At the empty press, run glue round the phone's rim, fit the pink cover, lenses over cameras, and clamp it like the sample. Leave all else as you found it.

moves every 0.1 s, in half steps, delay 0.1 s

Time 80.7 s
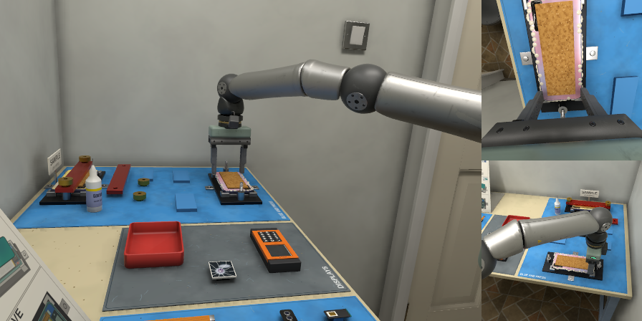C514 R496566490501600497402500478069e565499433

R496468496504504503500
R480464488504512507500
R458472479505526513500
R435484464504544521500
R419494456501560529460
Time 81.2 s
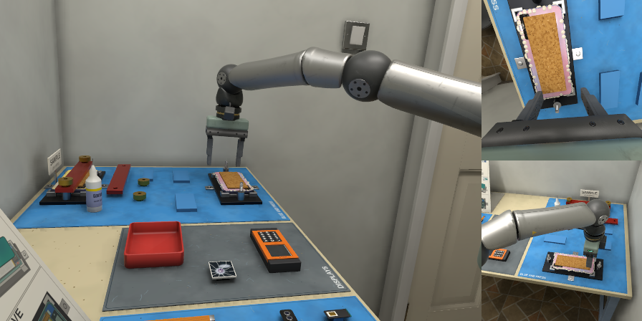C514 R490559486492600501400493493070e563493427

R411500453497568535460e484480441
R411500453493570539460e483482439
R411500453489570541470
R411500453483568542500
R410500451480566544500
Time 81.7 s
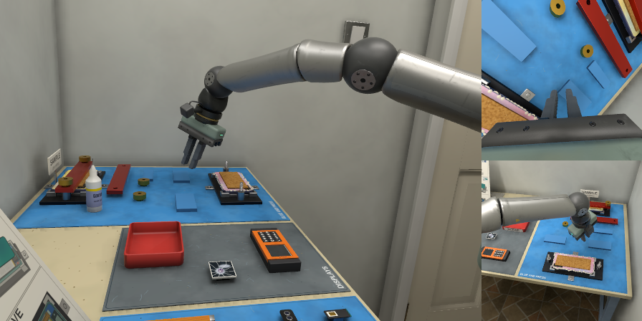C514 R468558474465593509420465550000e560490415

R411502453476564546500
R411502453470562547500
R411502453465558547500
R410502451464554548500
R413504452460550549500
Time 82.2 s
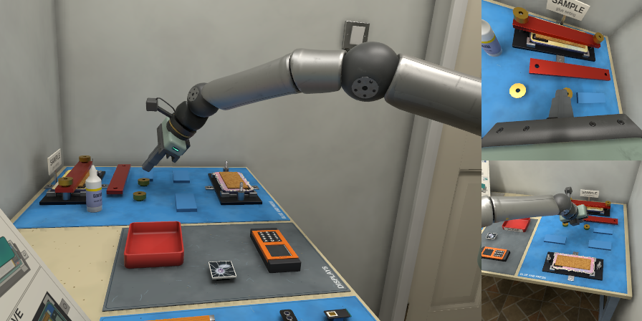C514 R441558459434573518488466593000e555496404

R421506455463542546500
R430506464468534539500
R447508471476522528500
R465508480486512516500
R482502491495506507500
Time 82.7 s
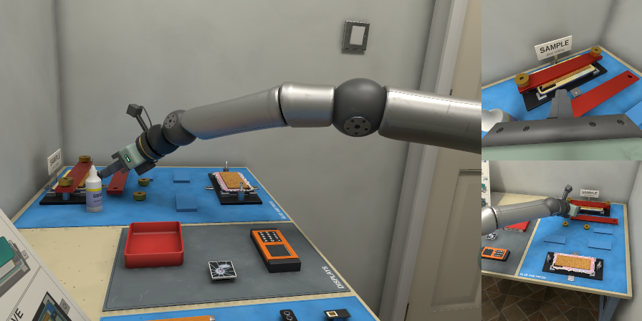C514 R423560449419554523525497597000e552509402

R494502496
hold
hold
R498512501
R498524501499500498500
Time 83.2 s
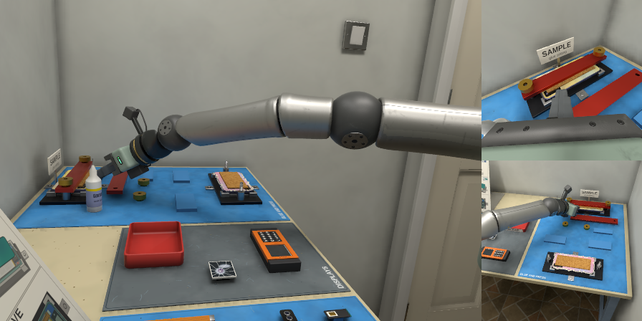C514 R421560448418552524528500596000e552515403

R498530501
R500524500
R505518502499500498500
R512516505497500495500
R522510509497500490500
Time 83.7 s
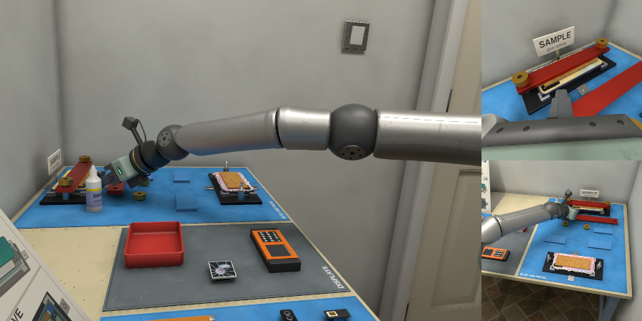C514 R421567448419554523528500596000e552518404

R532506511497500486500
R536504513495500482500
R534504514494500483500
R530504516495500485500
R524502512497500486500
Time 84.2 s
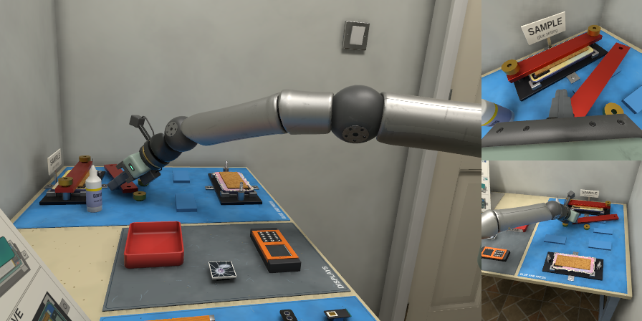C514 R429568451426564521528500596000e552510402

R513500509497500490500
hold
hold
hold
R500492500502498499500
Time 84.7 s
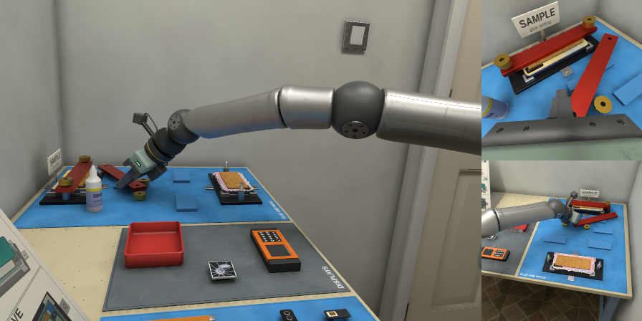C514 R432568453431570519527500596000e553509403

R498482501506494499500
R496476502520484495500
R496476502532472488500
R499480503546458484500
R501486502555450481500
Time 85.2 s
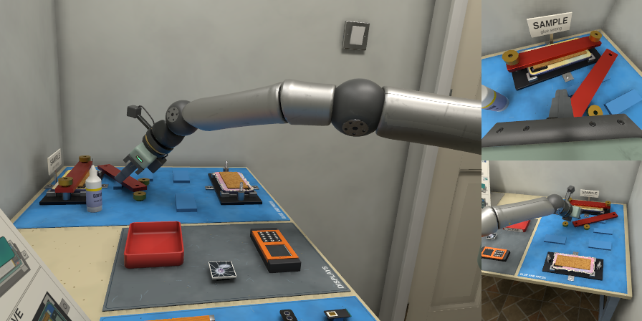C514 R432563454432570521510481598000e553508404

R503490501557446480500
R501490502558446477500
R502490504558446477500
R502492499557444476540
R502490499556444474540
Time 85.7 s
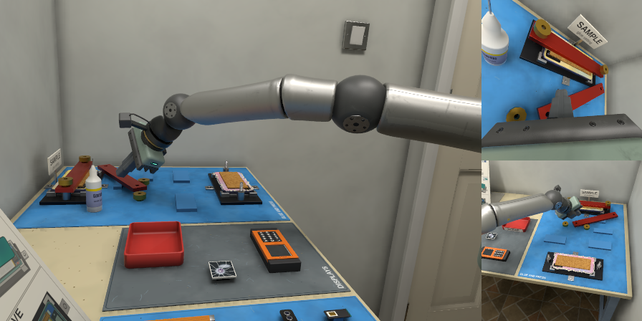C514 R432560454435571526456437564000e553507403

R501492502556444474540
R502492504556444474517e500504496
R504490503556444474500
R503492501555444472500
R503490501555446472500
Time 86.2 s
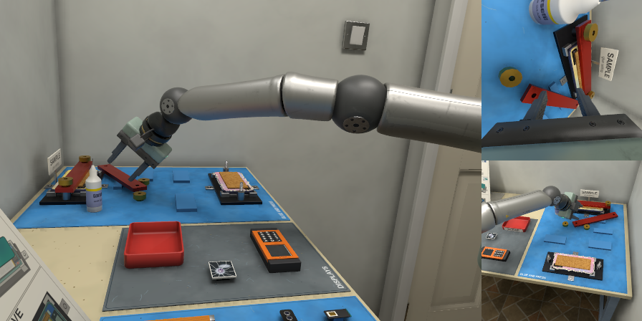C514 R433558455438572530423437492054e553507403

R503492501554444470500
R503490501554444468500
R504492504552444469500
R504490500552444469500
R505490502554444468500
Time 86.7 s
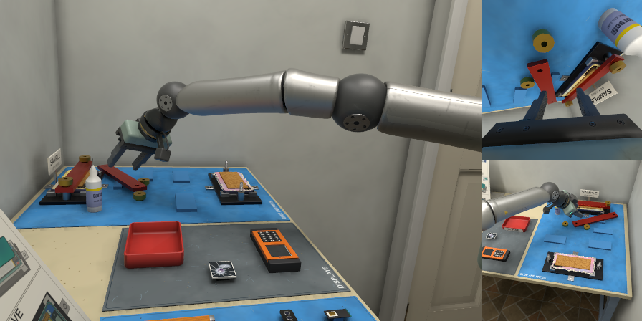C514 R434555455441573535433480428054e553506403

R504492503553444467500
R506492504550444466500
R508494503550444466500
R508496503550444466500
R508500503551444463500
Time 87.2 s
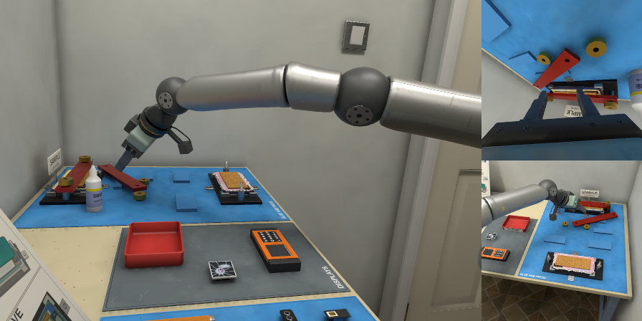C514 R435553456444572540484537409054e553503402

R508502503550444461500
R508502503548444462500
R507504505548444462500
R506506504547444460500
R505510502547444460500
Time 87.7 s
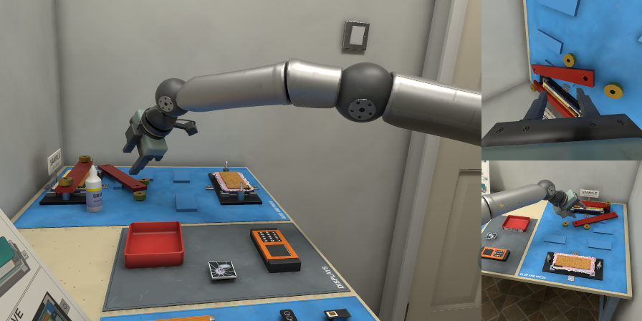C514 R438554457448572545553569450054e553502401

R506510504547444460500
R504508500545444460500
R505508502544446458500
R504510503545446457500
R503510501545444457500
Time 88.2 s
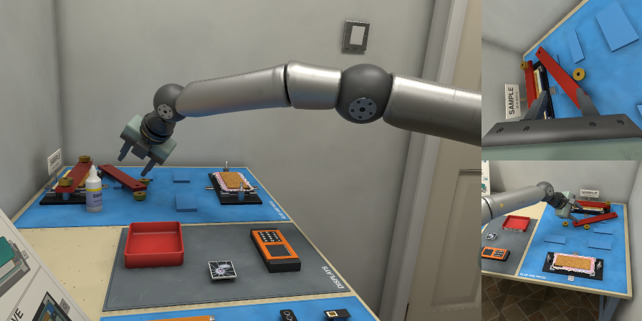C514 R439556457451572550587547517054e553503401

R504510503543444456500
R504508503541448457500
R503510501534458465500
R503510501523468475500
R501506502513482487500
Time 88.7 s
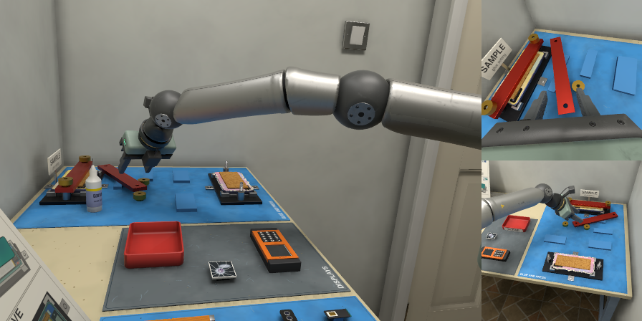C514 R440559458454571553577502564054e553505401

hold
hold
hold
R499496503
R496492504
R495496507
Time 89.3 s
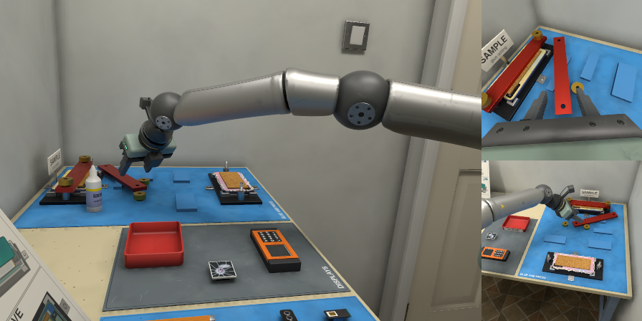C514 R439558458454570554575500566054e553506402

R495502507
hold
hold
hold
hold
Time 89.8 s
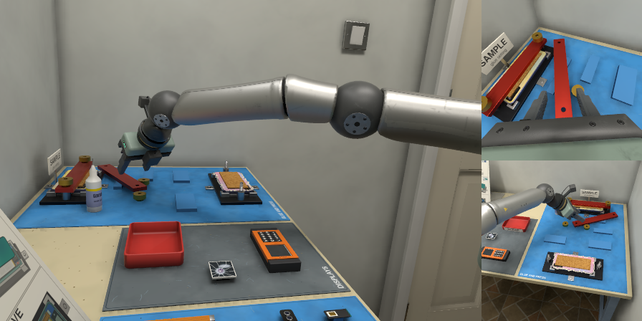C514 R439558459454571554576500566054e553509404

R500508500
R500518500
R500528500
R500530500
R500528500
R500524500
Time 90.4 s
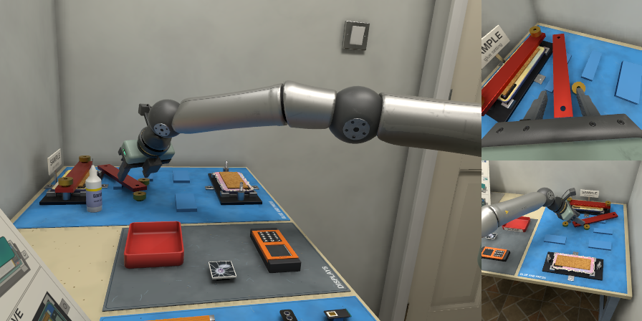C514 R439565459454571554576500566054e552513404

R500516500
R500510500
R500504500
hold
R500500500500500500460
